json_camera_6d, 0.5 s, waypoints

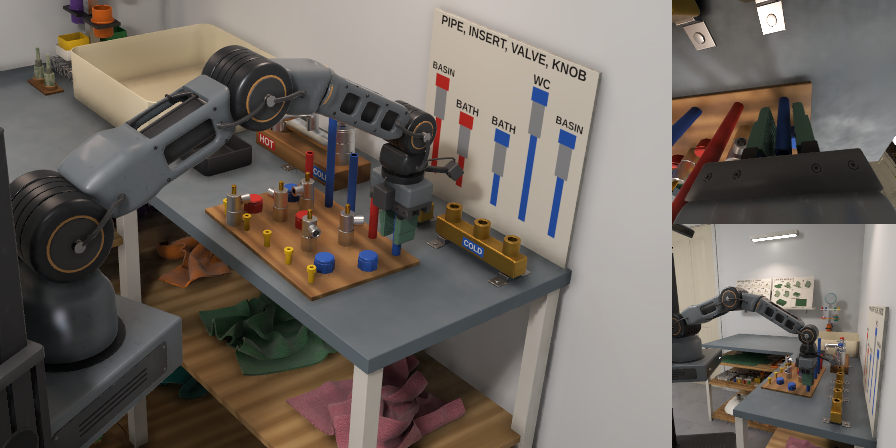R 102 11 1760, -5 87 49, 62 41 -67, 23. Base. Camera 1667, 5 -87 -48
{"arm": {"position": [0.102, 0.011, 1.760], "rotation": [0.786, -0.268, 0.558, 0.617, 0.413, -0.670], "gripper": 0.023}, "base": [0.000, 0.000, 0.000]}

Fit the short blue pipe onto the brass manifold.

{"arm": {"position": [0.103, 0.005, 1.756], "rotation": [0.786, -0.268, 0.558, 0.617, 0.413, -0.670], "gripper": 0.000}, "base": [0.000, 0.000, 0.000]}
